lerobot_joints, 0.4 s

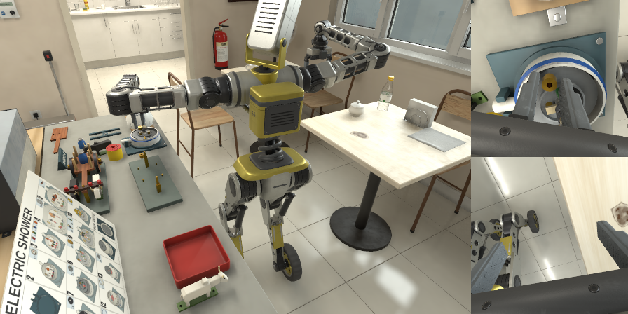R joints 31 104 -9 119 -68 104 -153, 287 -404 241, 0 0 -100, 0 -100 0, 110. L joints 24 91 -29 103 90 -85 -4, 352 474 73, 0 0 -100, -30 -96 0, 25. Torso joints 390. Base. Camera -966 478 697, 79 -28 -54, -34 -94 -1
{"right_j1.pos": 31.3, "right_j2.pos": 104.2, "right_j3.pos": -8.8, "right_j4.pos": 118.8, "right_j5.pos": -67.6, "right_j6.pos": 103.7, "right_j7.pos": -153.5, "right_grip.pos": 100, "left_j1.pos": 24.3, "left_j2.pos": 90.8, "left_j3.pos": -29.2, "left_j4.pos": 103.4, "left_j5.pos": 89.7, "left_j6.pos": -85.0, "left_j7.pos": -4.2, "left_grip.pos": 23, "t1.pos": 390.2, "forward.pos": 0.0, "left.pos": 0.0, "turn_left.pos": 0.0}

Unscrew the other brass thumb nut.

{"right_j1.pos": 31.3, "right_j2.pos": 104.2, "right_j3.pos": -8.8, "right_j4.pos": 118.8, "right_j5.pos": -67.6, "right_j6.pos": 103.7, "right_j7.pos": -153.5, "right_grip.pos": 100, "left_j1.pos": 24.3, "left_j2.pos": 90.8, "left_j3.pos": -29.1, "left_j4.pos": 103.4, "left_j5.pos": 89.7, "left_j6.pos": -85.0, "left_j7.pos": -10.5, "left_grip.pos": 23, "t1.pos": 390.2, "forward.pos": 0.0, "left.pos": 0.0, "turn_left.pos": 0.0}
